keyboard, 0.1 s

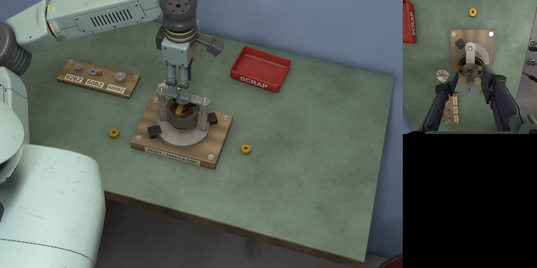R -10 987 941, 4 100 5, -29 6 -95, 43. Base. Camera 1166, 2 78 63, 100 -3 0

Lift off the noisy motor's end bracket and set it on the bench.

> f6 k1
